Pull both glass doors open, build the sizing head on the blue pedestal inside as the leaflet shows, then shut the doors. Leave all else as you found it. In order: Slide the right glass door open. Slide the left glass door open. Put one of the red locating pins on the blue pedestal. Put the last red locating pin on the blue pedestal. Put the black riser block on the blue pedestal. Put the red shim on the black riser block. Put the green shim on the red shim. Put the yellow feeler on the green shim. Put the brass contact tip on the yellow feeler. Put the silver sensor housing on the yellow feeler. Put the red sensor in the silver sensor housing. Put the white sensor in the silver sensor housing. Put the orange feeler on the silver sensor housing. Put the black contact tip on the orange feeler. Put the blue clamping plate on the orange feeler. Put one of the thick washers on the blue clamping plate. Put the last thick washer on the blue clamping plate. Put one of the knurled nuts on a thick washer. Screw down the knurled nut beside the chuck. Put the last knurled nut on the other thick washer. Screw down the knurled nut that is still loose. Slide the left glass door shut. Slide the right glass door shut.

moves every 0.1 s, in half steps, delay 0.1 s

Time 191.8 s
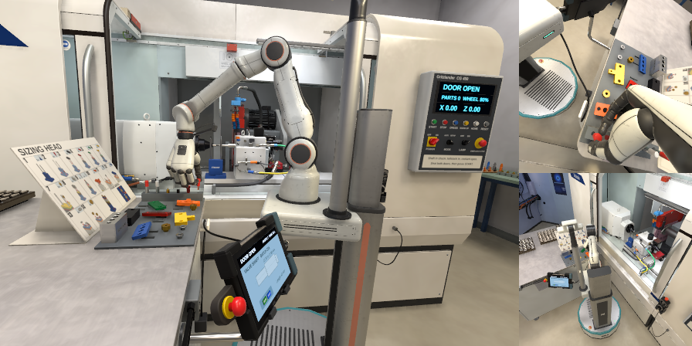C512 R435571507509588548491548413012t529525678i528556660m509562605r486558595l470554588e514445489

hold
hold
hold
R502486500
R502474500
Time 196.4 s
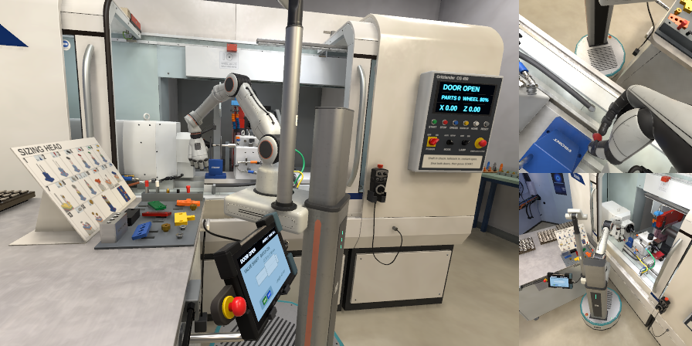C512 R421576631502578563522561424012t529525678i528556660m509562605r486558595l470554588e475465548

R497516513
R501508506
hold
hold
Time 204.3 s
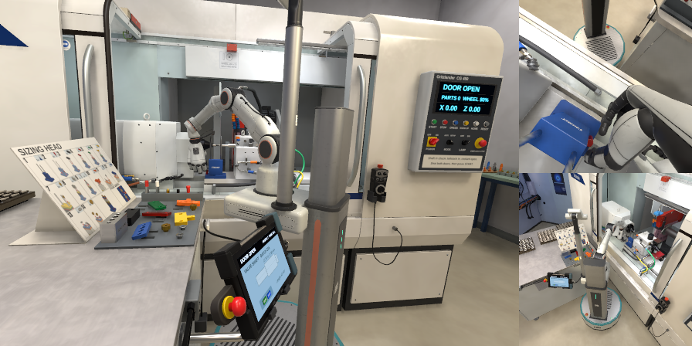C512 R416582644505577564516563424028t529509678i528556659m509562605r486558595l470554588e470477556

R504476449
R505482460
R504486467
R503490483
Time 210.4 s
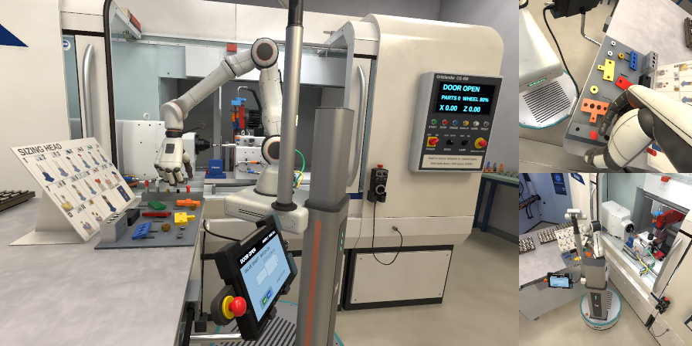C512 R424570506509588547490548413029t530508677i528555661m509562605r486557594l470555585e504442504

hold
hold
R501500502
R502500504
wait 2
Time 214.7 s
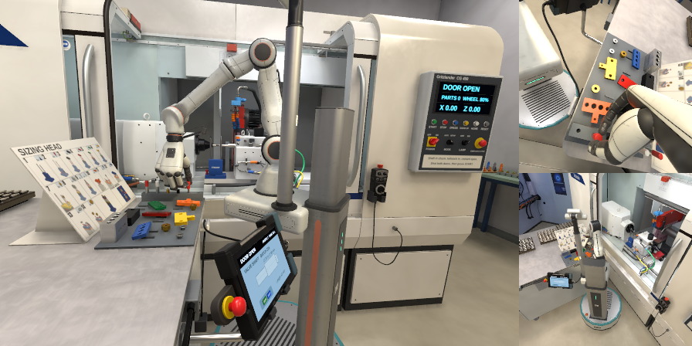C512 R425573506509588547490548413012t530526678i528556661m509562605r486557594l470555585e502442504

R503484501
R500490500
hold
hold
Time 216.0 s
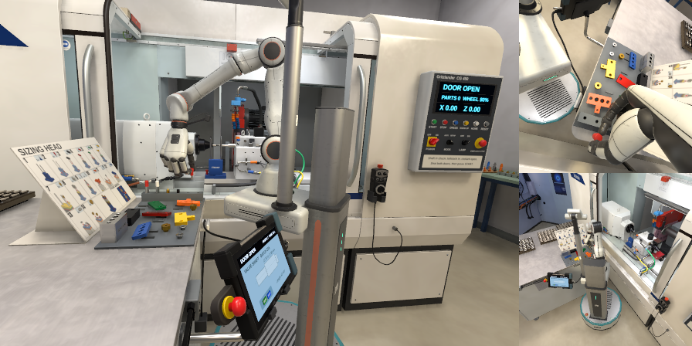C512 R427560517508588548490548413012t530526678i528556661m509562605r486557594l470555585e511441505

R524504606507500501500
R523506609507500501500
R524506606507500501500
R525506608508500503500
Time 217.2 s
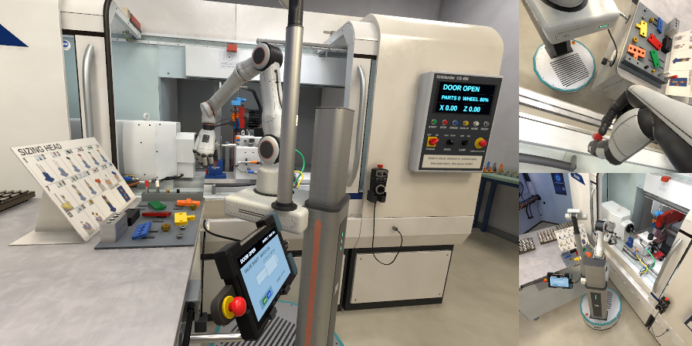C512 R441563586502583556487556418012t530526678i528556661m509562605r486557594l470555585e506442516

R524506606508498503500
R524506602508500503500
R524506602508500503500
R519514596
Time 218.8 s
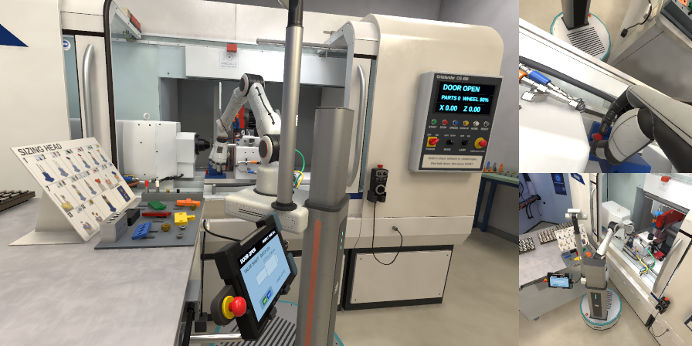C512 R447582649499579561486560421012t530526678i528556661m509562605r486557594l470555585e491463556

hold
hold
hold
hold
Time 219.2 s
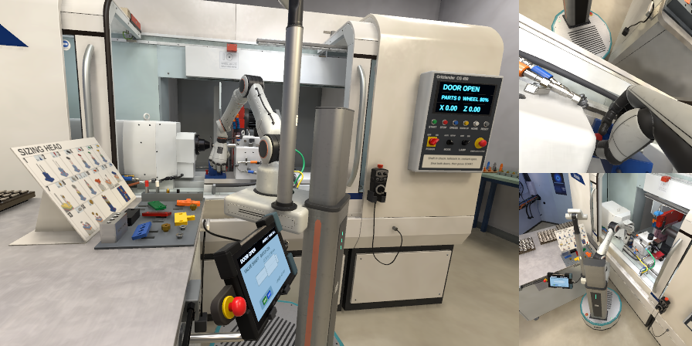C512 R447583651498579561486561422012t530526678i528556661m509562605r486557594l470555585e490464557

hold
hold
R500496496
hold
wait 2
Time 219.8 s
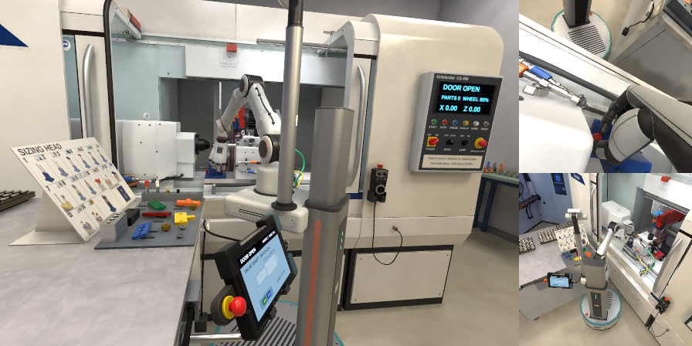C512 R446583651498579562486561422012t530526678i528556661m509562605r486557594l470555585e490463557

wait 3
R495504507
R490510516500502500500
R493508513
R499502503
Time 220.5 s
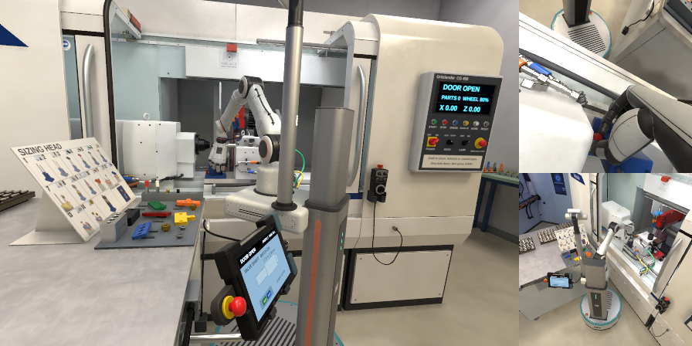C512 R445584653499579561486561422012t530526678i528556661m509562605r486557594l470555585e489465559

hold
hold
hold
R501500497
R501502497
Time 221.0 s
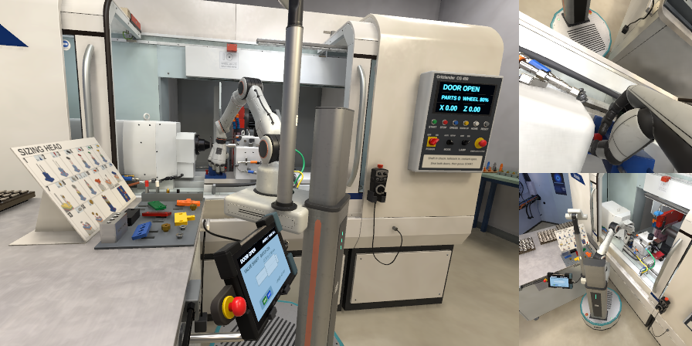C512 R445585653499579561485561422012t530526678i528556661m509562605r486557594l470555585e489466559

R501502497
R502504499
R502504499
R502504499
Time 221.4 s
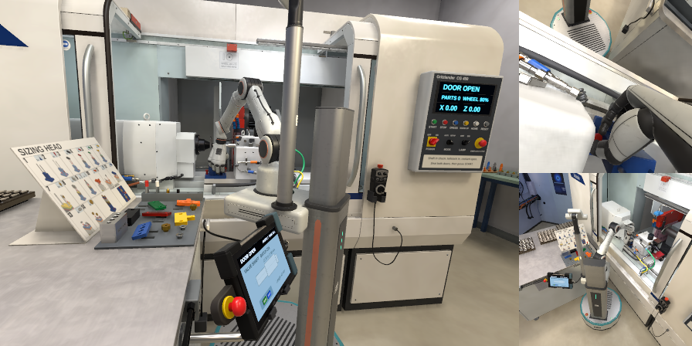C512 R445585653499579561485561422012t530526678i528556661m509562605r486557594l470555585e489466559

R501502497
R501504497
hold
R501498497
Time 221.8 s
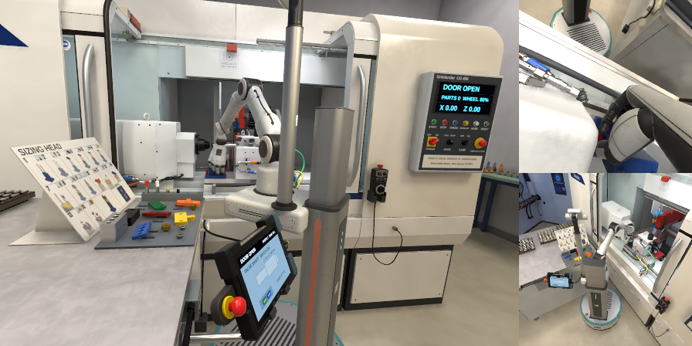C512 R445587653499579561485561422012t530526678i528556661m509562605r486557594l470555585e489467560

hold
hold
R502498499
hold
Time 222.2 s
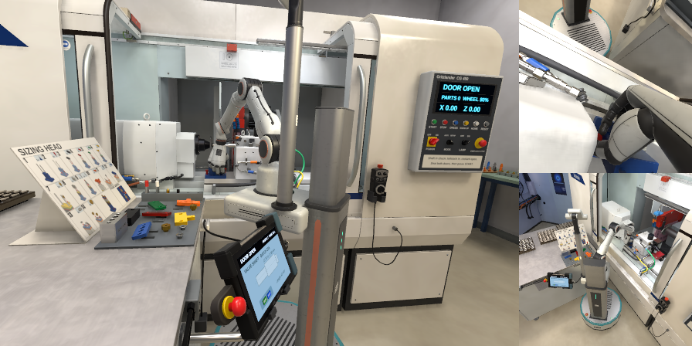C512 R445587653499579562485561422012t530526678i528556661m509562605r486557594l470555585e489467560

hold
hold
R501498502
R502498504
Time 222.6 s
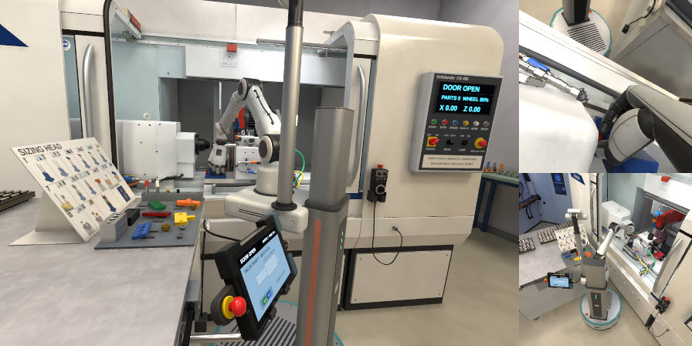C512 R445587653499579561485561422012t530526678i528556661m509562605r486557594l470555585e489467560

R501500506
R502500508
R502500508t501511499
R502498499i500497498
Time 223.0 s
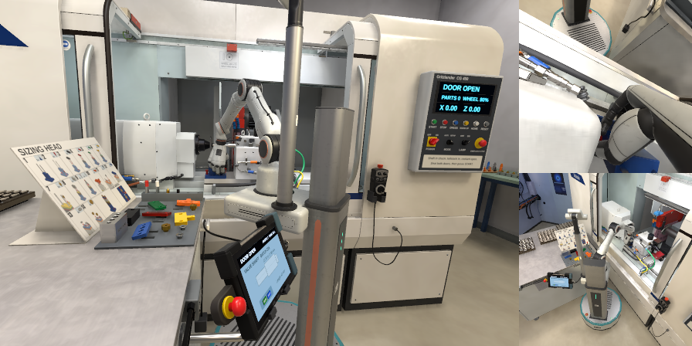C512 R445587654499579561485561422012t530525678i528556660m509562605r486557594l470555585e489467561

hold
R501498497
Rt502511499i500496498
hold
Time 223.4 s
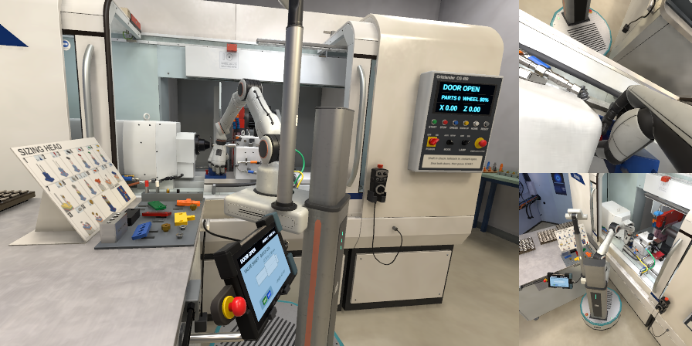C512 R445587654499579561485561422012t530526678i528556660m509562605r486557594l470555585e489467561

hold
Rt501497500i500499500
Rt505488500i500499500
Rt505488500i500501500
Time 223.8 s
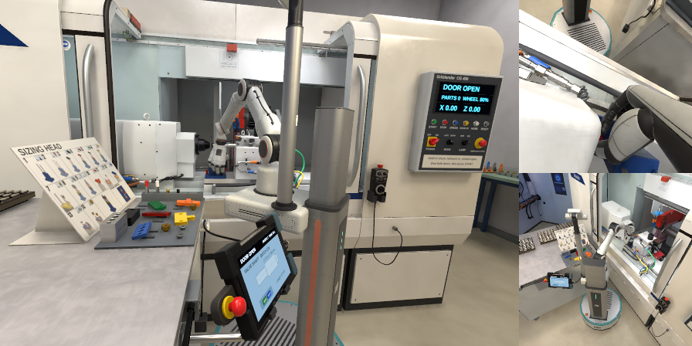C512 R445587654499579561485561422013t531525678i528556660m509562605r486557594l470555585e489467560

Rt505488499i500501500
Rt497489499
Rt495493499
Rt494498500
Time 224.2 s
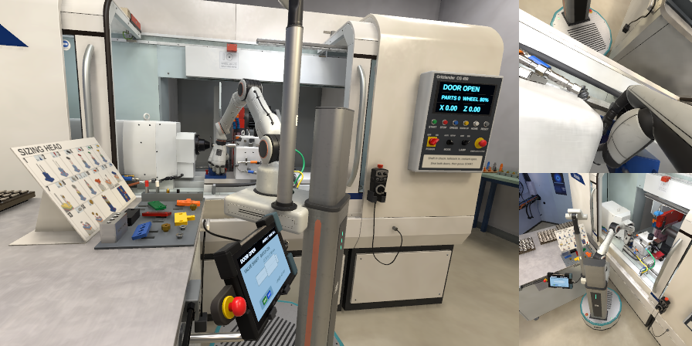C512 R445587654499579561485561422029t535509678i528557660m509562605r486557594l470555585e489467561

hold
Rt498502500
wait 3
R500496496
R501494493
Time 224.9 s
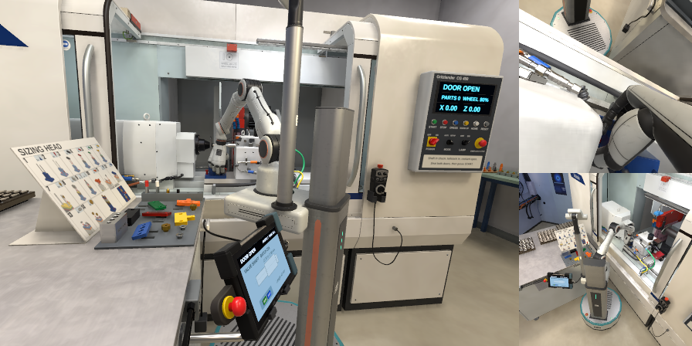C512 R445587654499579561485561422029t529509678i528557660m509562605r486557594l470555585e489467561

R505494493
R509496496501500497500
R513496500503502496500
R514498502503502496500
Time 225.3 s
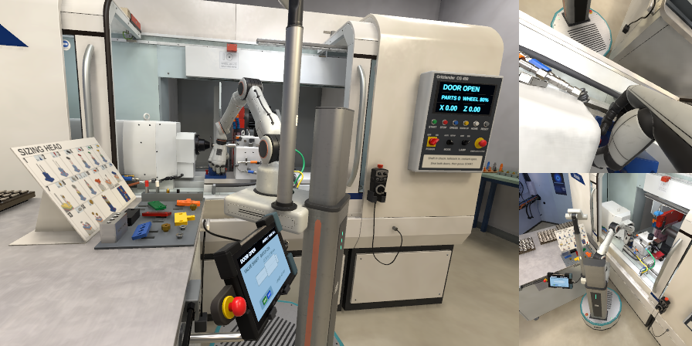C512 R446586653499579562486561422029t529509678i528557660m509562605r486557594l470555585e489466560

R517498503504500498500
R517500503504500498500
R514498502503502496500
R509498504
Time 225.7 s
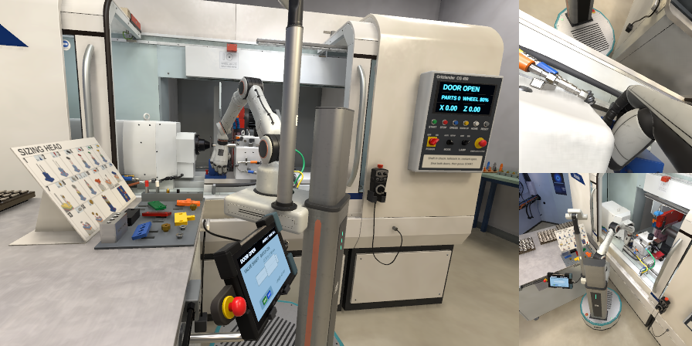C512 R449586654501577564487563424029t529509678i528557660m509562605r486557594l470555585e490466559

R504500504502500499500
R501500502502500499500
R500500500
hold
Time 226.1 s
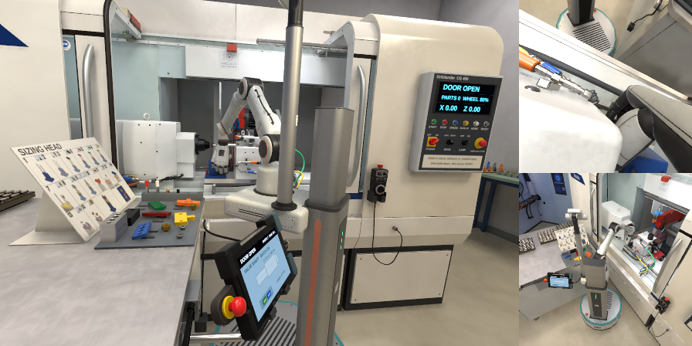C512 R450587656503576564487564424029t529509678i528557660m509562605r486557594l470555585e490466560

hold
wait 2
R500498500
R496498502
R496498502
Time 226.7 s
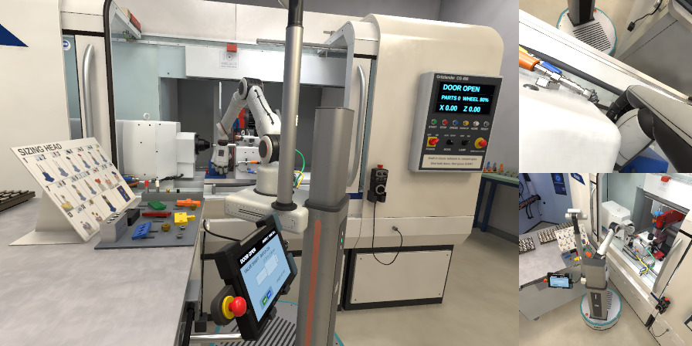C512 R450587656503576564487564424029t529509678i528557660m509562605r486557594l470555585e490466560

R496498502
R496496502
R496496502
R496498502
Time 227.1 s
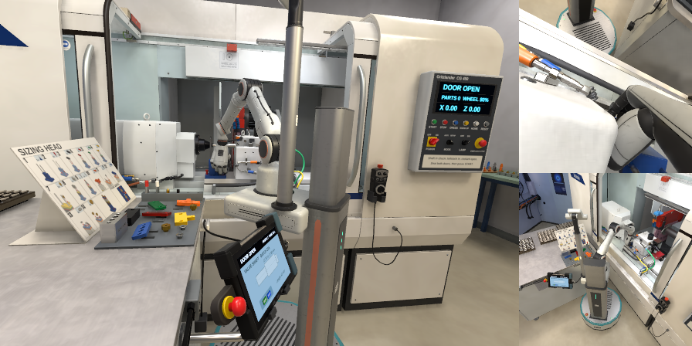C512 R449587657503576564487564424029t529509678i528557660m509562605r486557594l470555585e489467560

R498498501
R500498500
hold
hold
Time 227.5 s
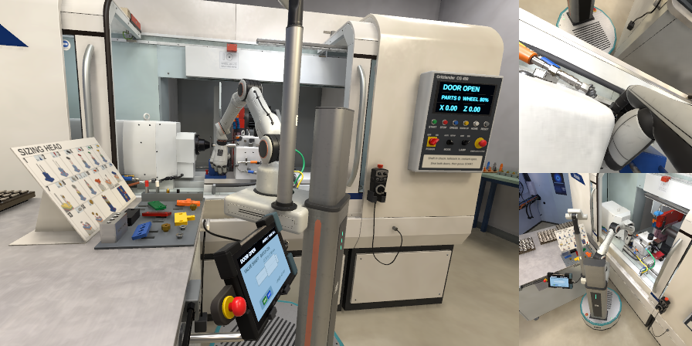C512 R448587657503576564487564424029t529509678i528557660m509562605r486557594l470555585e489468561

R502492495
R502486490
R504476476
R505470462
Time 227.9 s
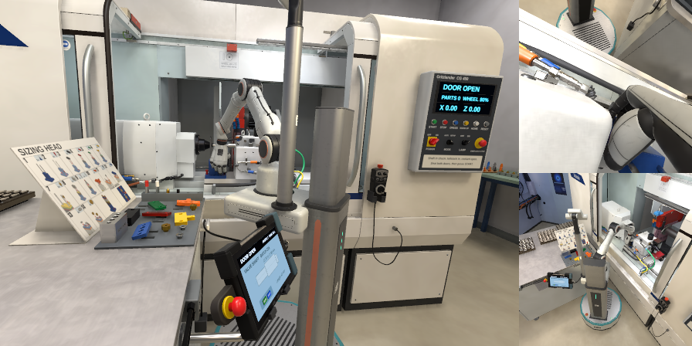C512 R448586657503576564487564424029t529509678i528557660m509562605r486557594l470555585e489467560

R506468450
R507470443
R506472445
R506476450
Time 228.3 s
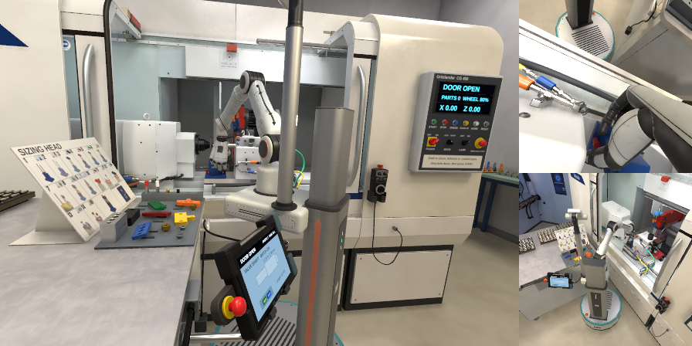C512 R449579647502576565487565425029t529509678i528557660m509562605r486557594l470555585e492459552

R506480459
R505484469
R503490483
hold
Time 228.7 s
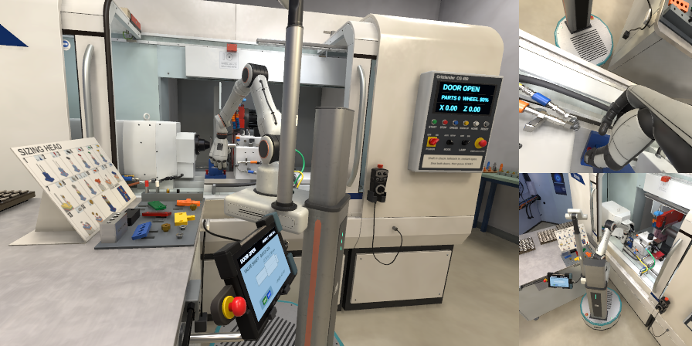C512 R450575639502576565487565425029t529509678i528557660m509562605r486557594l470555585e495454544

hold
hold
hold
Rt492517499i497529514
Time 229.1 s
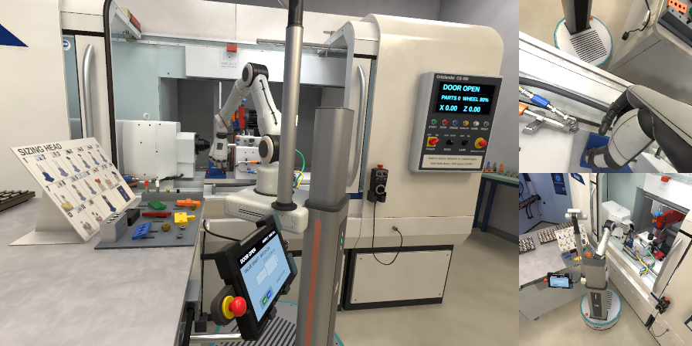C512 R450575638503576565487564425029t529509678i528557660m509562605r486557594l470555585e495454544

Rt492511499i495545516
Rt494502499i494546513
Rt499489500i496537505
Rt500486500i498524501
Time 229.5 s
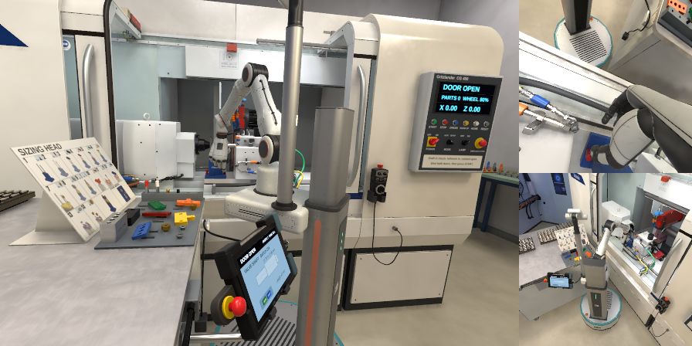C512 R450575638503576564487564424036t522520677i525593675m509562605r486557594l470555585e495454544

Rt500484500i499522500
Rt500484500i500517500
Rt501488501i500520499
Rt501490500i500516498
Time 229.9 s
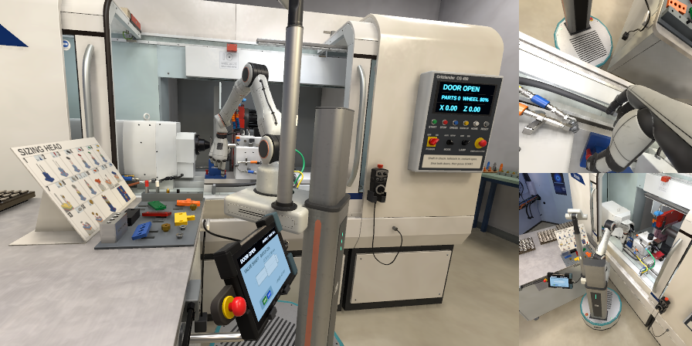C512 R450575638503576564487564424077t521499677i521632678m509562605r486557594l470555585e495454544

Rt500490498
hold
R499496494500502500500t499502500i500498501
R487486478498514501500t500511501i500493502
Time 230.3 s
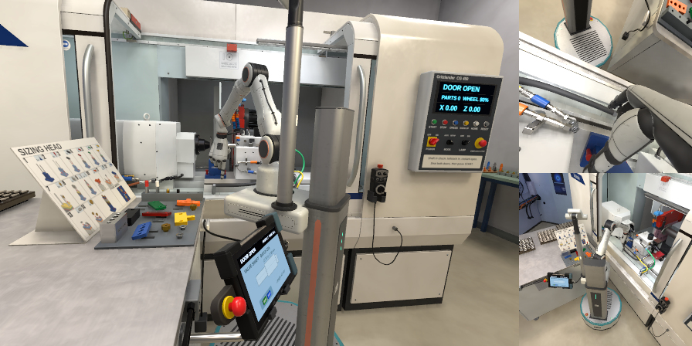C512 R450575638503576564487564424098t521486676i521648676m509562605r486557594l470555585e495454544

R471476459498528501500t500512501i500489502
R455464440496542500500t500512500i500488501
R445456425494552501500t500511500i500489500
R436450416495560503500t500511500i500491500
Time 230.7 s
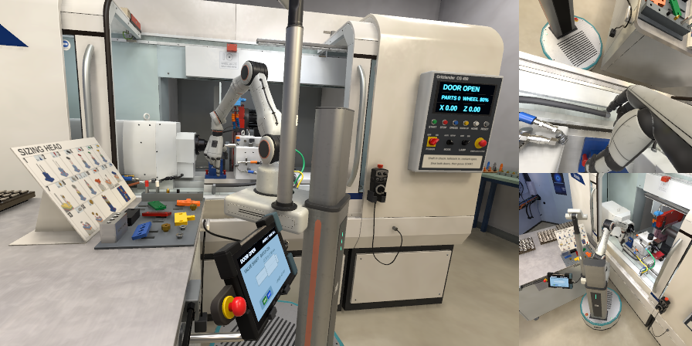C512 R447571632512577563476563426081t522497677i521638679m509562605r486557594l470555585e493452541

R435450409496564502500t500512500i500490500
R435452405494566501500t500511500i500490500
R436450402494566501500t500509500i500491500
R439454403495566503500t500509500i500490500
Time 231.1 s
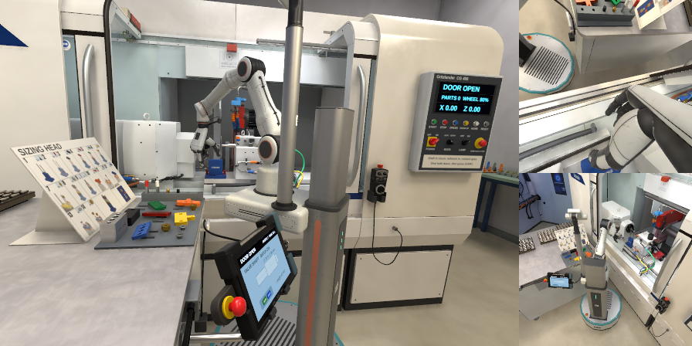C512 R432560609541579546441561447057t522514677i522622679m509562605r486557594l470555585e490450533

R439456401496566500500t500509500i500490500
R441458395495566498500t500509500i500489500
R443462394495564498500t500500499i500497499
R447468394496564497500t501511498i501487498m500500497r500501497l500500498
